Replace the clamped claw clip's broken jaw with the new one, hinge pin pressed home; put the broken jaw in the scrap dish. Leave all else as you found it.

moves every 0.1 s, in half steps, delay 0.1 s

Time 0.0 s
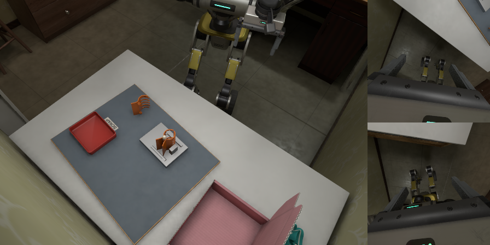C558 R499645480500600500405500533110e463616537 L560646409500600500405500532110e599625460

hold
B504500502
B515500506
B530500512
B543501518
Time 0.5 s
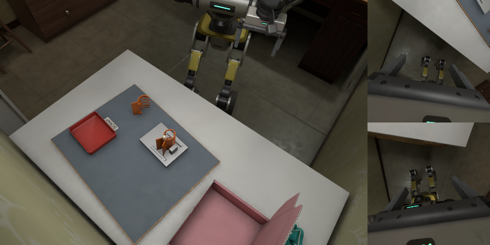C558 R499645476500600500405500531110e462616534 L561645406500600500405500531110e599625458

B553501522
B558501524
B559501524
B556501523
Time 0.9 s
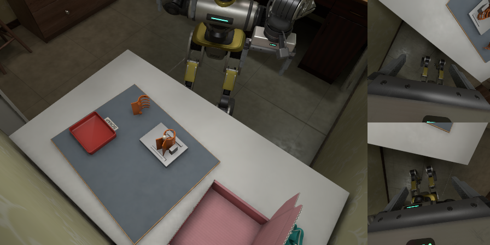C558 R496645449500600500403500525110e456616507 L563646383500600500403500525110e597625440

B549501520
B538501516
B525501510
B510500505
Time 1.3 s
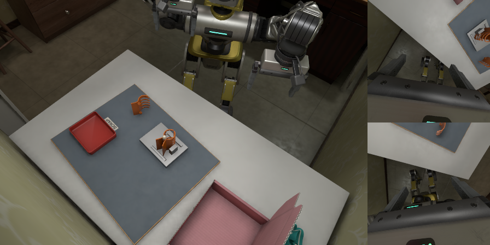C558 R496645427500600501402500519110e452616480 L566646364500600500402500519110e597625422

hold
hold
hold
hold
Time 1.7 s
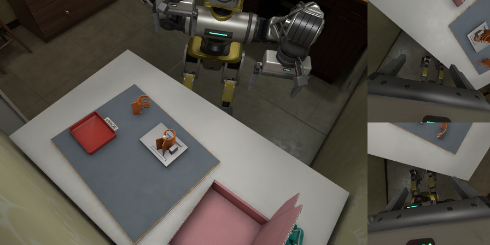C558 R496645426500600500402500519110e452616477 L566645364500600500402500519110e597625420

hold
hold
R494508495497506502460 L485508496495504503460
R486516488493512505460e489508495 L467518494489508505460
R480524482493518507460e484512492 L449526494483512510460
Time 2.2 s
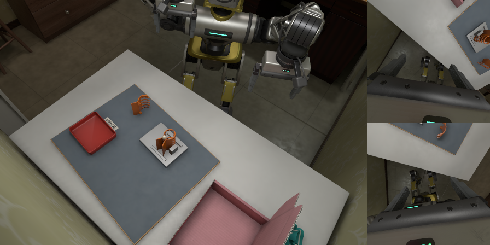C558 R496646425499600499402499521089e452616477 L565646364499600499402499520095e598624420

R474530477490524510460e485510496 L437532491478516513460
R470534475488526511468e483512497 L430534488476520515500e527502500
R466534473486528512500e483516493 L426536489474520516500e523510491
R465536471486530512500 L421538490474520516500e520510493
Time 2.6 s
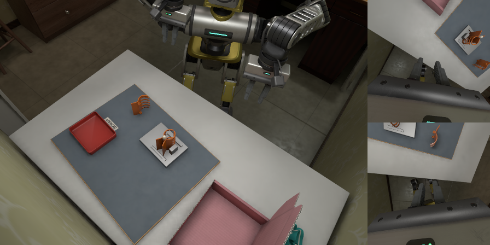C558 R490652421492599493407495537020e448618476 L552653362490598484405495532030e603623421

R469536473486530512500 L421536490474520516500e511506495
R467536474486528512500e491508494 L423536491476520517500e505506494
R466536473486528512500e485516486 L424536490476520517500
R466536473486528512500e491512487 L423536488473520517500
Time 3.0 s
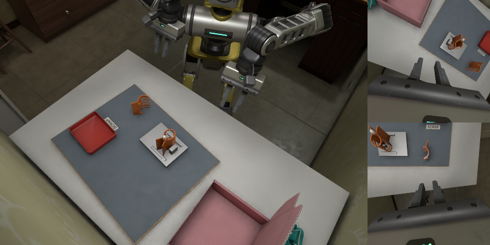C558 R483660415480597486418492557020e446620475 L535661360474591468412492547030e606625420

R467534474486530512500e499506491 L421536490473520517500
R468534476486530512500e495508486 L423536491474520516500
R467536474486528512500e492514479 L423536491474520516500
R467536474486528512500 L423534491474520516500
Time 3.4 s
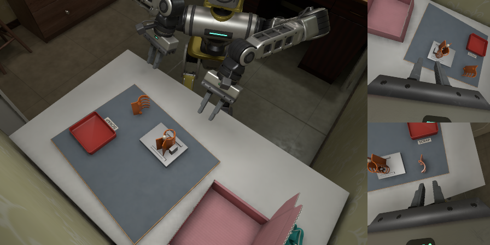C558 R475668409468593482434492575020e444623472 L518669357458580456421492561030e603627417

R467536474486528512500 L424534493474520516500
R467534474486528512500 L431530493476518515500
R468534476486528512500 L439528494479516512500
R471530479488526511500e503510476 L453520496484512512500
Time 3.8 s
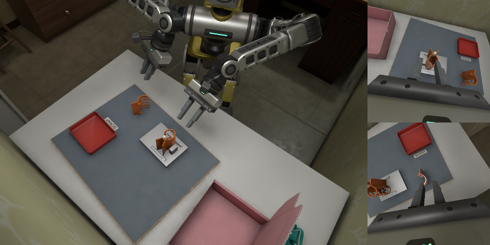C558 R468676403455588481452495588020e444624467 L502676356443565450432497573030e597631414

R476526483490522510500e496518473 L469512498489508508500
R481520487492516506500 L484506499
R487514489493512505500
hold
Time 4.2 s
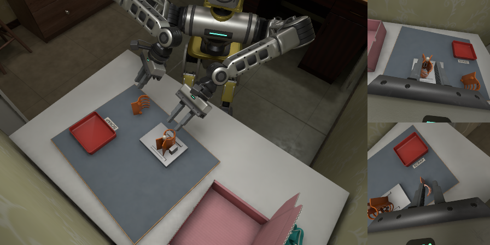C558 R462682399447583483468499595020e444627462 L494680355436557448437500578030e593632414

R499502498
hold
hold
L490510493
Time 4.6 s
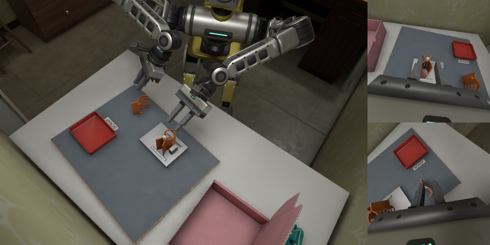C558 R462683399445582483471500596020e445627462 L494680355436557448437500578030e593632414

L481522484
L477530482
L480526482
L482522486
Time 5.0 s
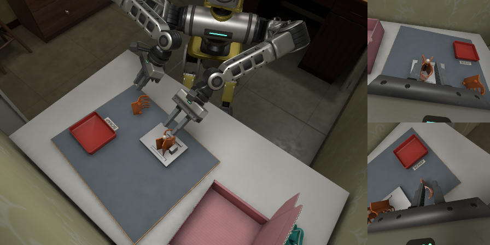C558 R462683399445582483471500596020e445627462 L491684353436557448437500578030e589635412

L486518488
L487514489
L490512493
L492508496
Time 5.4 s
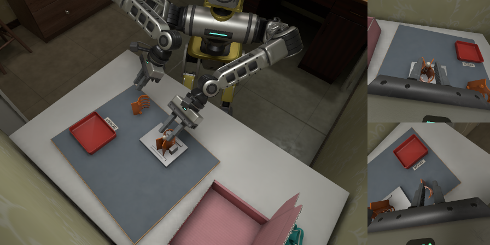C558 R462682399445582483471500596020e445627462 L488688350436557448437500578030e585639410

hold
L502500499
hold
hold
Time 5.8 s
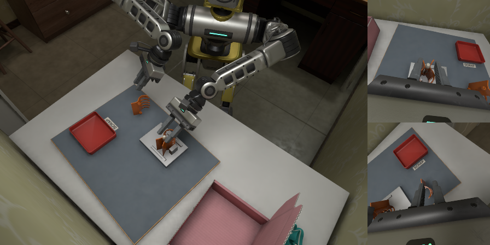C558 R462682399445582483471500596020e445627462 L487689349436557448437500578030e584640409

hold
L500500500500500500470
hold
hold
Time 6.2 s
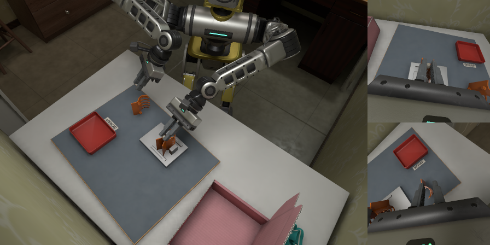C558 R462682399445582483471500596020e445627462 L487689349436557448437500578011e584640409

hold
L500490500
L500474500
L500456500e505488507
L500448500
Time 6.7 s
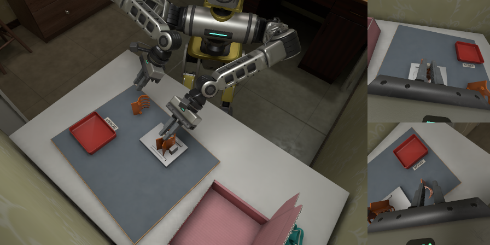C558 R462683398445582483471500596020e445627462 L487686349437558449437500578012e585640409

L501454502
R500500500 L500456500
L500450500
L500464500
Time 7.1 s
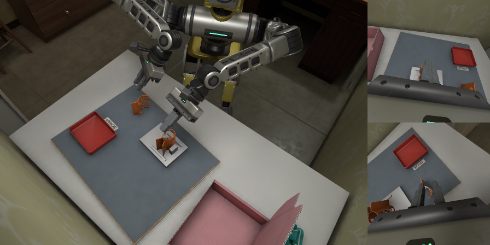C558 R462682399445582483471500596020e445627462 L487675349436557448437500578000e586638410

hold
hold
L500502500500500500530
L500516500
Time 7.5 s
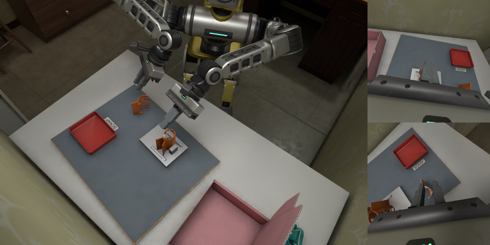C558 R462682399445582483471500596020e445627462 L487672349436557448437500578000e586637411

L500534500
L500546500
L500546500
L500538500
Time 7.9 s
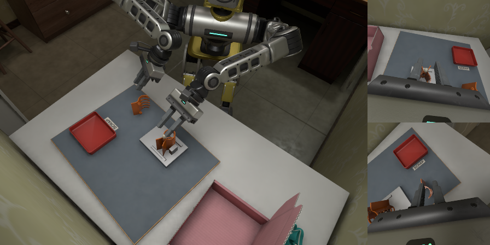C558 R462682399445582483471500596020e445627462 L487679349436558448437500578030e586638410

L501530502
L501526502
L500522500
L500514500
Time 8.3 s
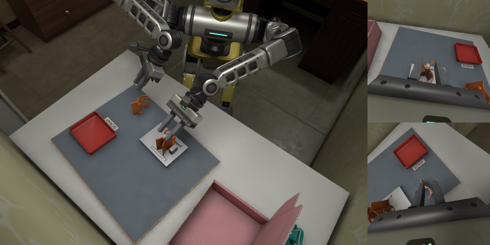C558 R462682399445582483471500596020e445627462 L487686349436557448437500578030e585639409

hold
L500500500
hold
L500500500500500500470
hold
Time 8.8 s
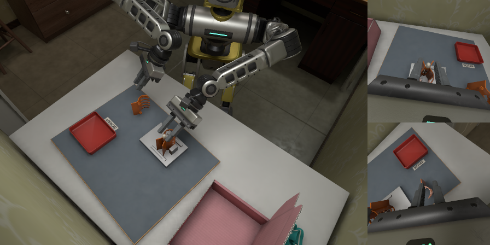C558 R462682399445582483471500596020e445627462 L487687349436557448437500578030e585640409

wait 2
L500498500
L500492500
L500484500
L500474500
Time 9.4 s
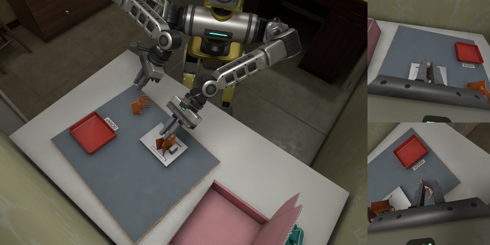C558 R462682399445582483471500596020e445627462 L487687349437558449437500578011e585640409

L500468500
L500460500
L501454502
L501448502
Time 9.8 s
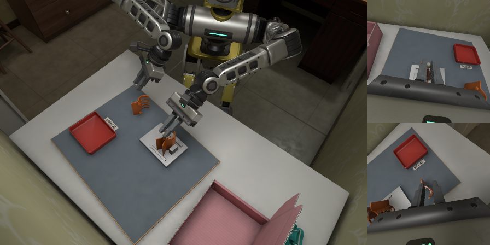C558 R462682399445582483471500596020e445627462 L487681349437558449437500578011e586639409

L501444502
L502446499
L505450494e496490508
L523466477500494500500e503492505
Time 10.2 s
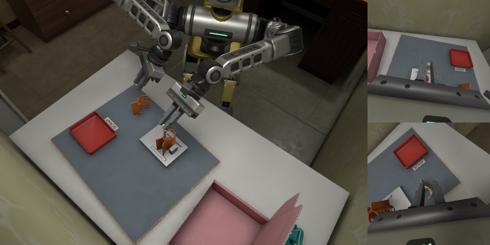C558 R462682399445582483471500596020e445627462 L487669349436557448437500578011e586637410

L544484459500488500500
L564496442500484500500
R502500496 L575500432500482500500
R510500483 L578500427500480500500
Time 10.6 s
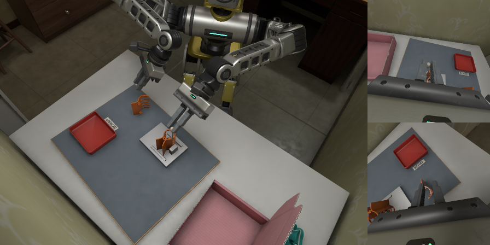C558 R462682399445582483471500596020e445627462 L496664341440557444431500573011e590637410

R519502464 L578500427500480500500
R528502443 L578500430500482500500
R537504427 L576500431499482498500
R545504419 L570500436500482500500
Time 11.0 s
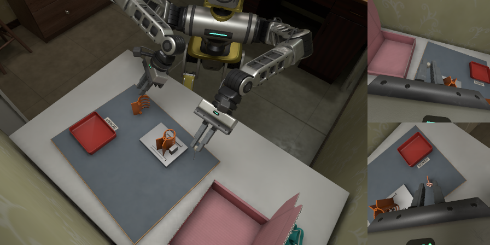C558 R465683391445582483471500596020e450627455 L513664325449557436422500562011e595640408

R546502413 L561500444500484500500
R547502410 L547500459500488500500e499506496
R547504410 L530500474499492498500
R546504413 L514498488
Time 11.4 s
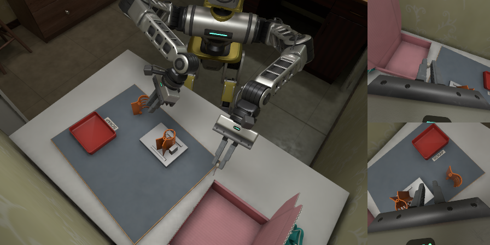C558 R475683372445582484471500596020e464631440 L527664313457558431415500553011e596643406

R542504418500500500500 L504500495
R532508431
R517516444
R494524465
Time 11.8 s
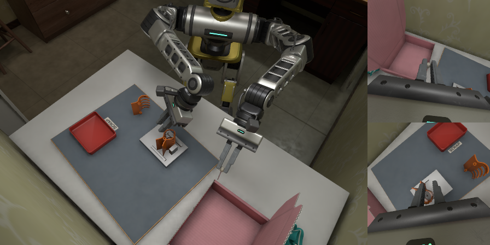C558 R485685355445582484471499596020e482641428 L528664311458557430414500551011e596643406

R482532481
R477532492
R479530495
R482526496
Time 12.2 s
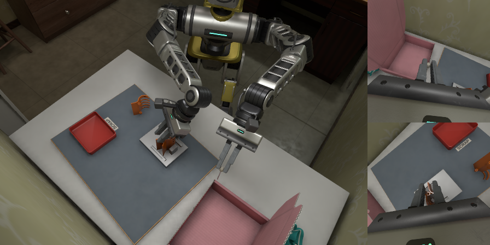C558 R482691350445582484471499596020e484647425 L528664311458557430414500551011e596643406

R485522496
R490512497
hold
R500500500
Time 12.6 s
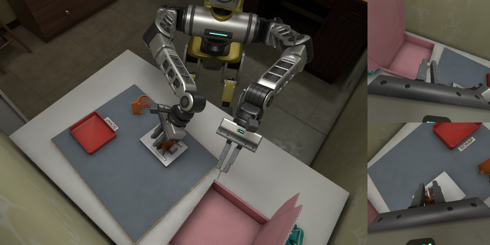C558 R479696349445582484471500596020e482649425 L528664311458557430414500551011e596643406

hold
R500500500500500500480
hold
hold
hold
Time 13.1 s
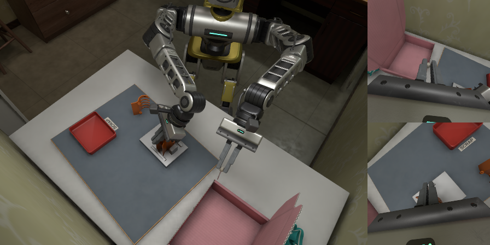C558 R479696349445582484471500596002e482649425 L528664311458557430414500551011e596643406

R498500501
R493500507
R484500516
R481496521
R477492523e472472520
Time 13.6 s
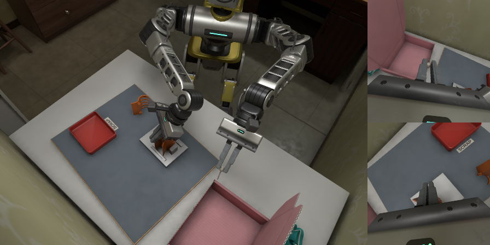C558 R477696351445582484471500596002e479647426 L528664311458557430414500551011e596643406

R476478525e472470523
R470464524e469472525
R449470522e459478525
R427484518e447488525
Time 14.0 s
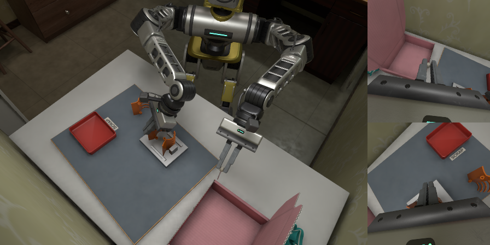C558 R470690356445582483471500596002e472641430 L528664311458557430414500551011e596643406

R410496515e431506524
R400502512
R396506513
R396504513e438520530
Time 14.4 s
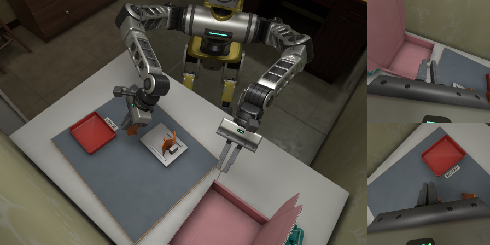C558 R450690360445582484471500596002e458641436 L528664311458557430414500551011e596643406

R396504513e441524527
R396506513500498500500
R405504511
R418502509
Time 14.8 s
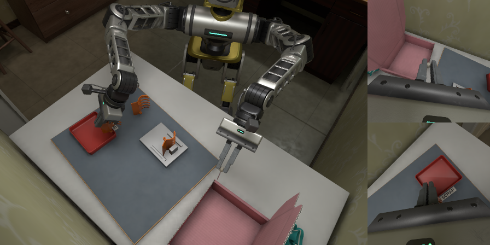C558 R427691362446582483470500595002e446645442 L528664311458557430414500551011e596643406

R439502507
R459502505
R478500503
R494500502
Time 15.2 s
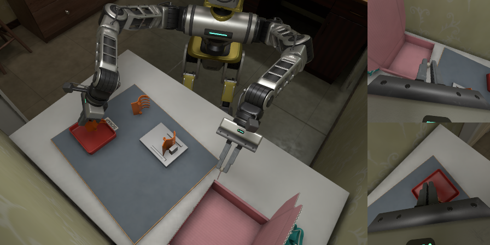C558 R415691364446582483470500595002e441647445 L528664311458557430414500551011e596643406

hold
hold
R499514498
R497526500
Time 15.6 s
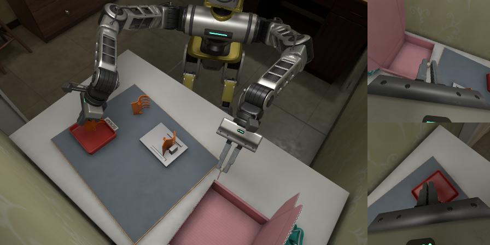C558 R415691364445582483470500595002e441648445 L528664311458557430414500551011e596643406

R497532500 L500500500
R500528500
R500522500e492518499
R500516500e492518499
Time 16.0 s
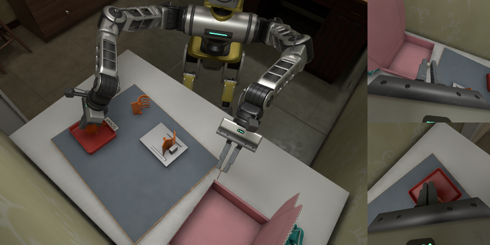C558 R415698364445582483470500595002e439650445 L528664312458557430414500551011e596643406

R500510500
hold
hold
hold
R500502500500500500518
